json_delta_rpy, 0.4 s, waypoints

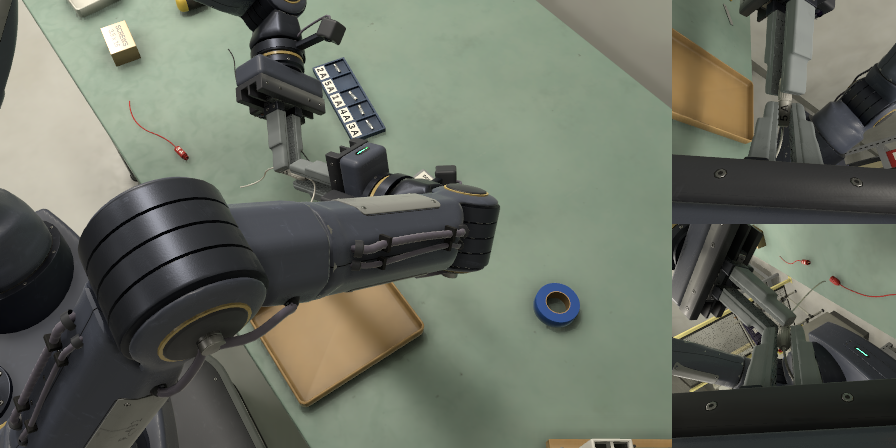R 440 -20 1051, -33 85 -41, -12 -47 -87, 11. L 434 13 1042, -40 -88 -24, -67 11 73, 10. Camera 275 -428 1691, 22 45 -87, 86 -50 -4

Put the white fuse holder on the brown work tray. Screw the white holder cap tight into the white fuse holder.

{"right": {"position": {"x": -0.9, "y": 0.3, "z": -0.6}, "rotation": {"roll": -3.4, "pitch": 7.4, "yaw": -3.8}, "grip": 0.24}, "left": {"position": {"x": -0.2, "y": -0.1, "z": 0.2}, "grip": 0.00}}
